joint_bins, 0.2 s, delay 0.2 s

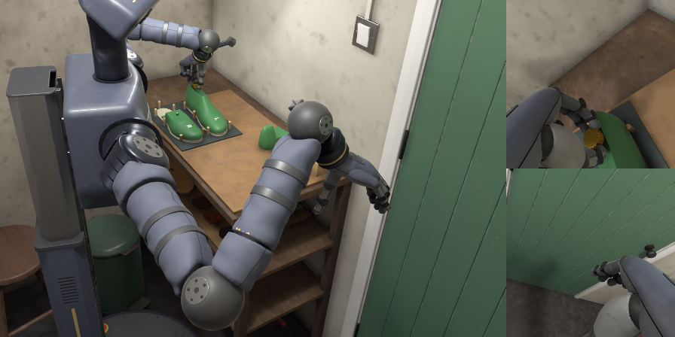R joints 57 76 -19 119 -101 98 -147, 449 -377 320, 0 0 -100, 100 0 0, 96, tips 15 -12 123, 21 106 124, 4 106 125, -13 107 122, -28 104 102. L joints 69 96 -78 109 58 -102 123, 339 604 116, 0 0 -100, 35 -94 0, 20, tips 16 -29 124, 24 -64 125, 6 -65 125, -10 -40 65, -21 -39 58. Torso joints 713. Base. Camera 42 -1061 925, 25 78 -57, 96 -27 5

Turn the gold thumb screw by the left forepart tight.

127 128 128 128 128 127 128 255 128 128 128 128 128 128 128 128 128 128 128 128 128 128 128 121 155 124 135 129 199 50 11 128 125 128 128 129 128 128 129 128 128 128 127 128 128 127 128 128 128 128
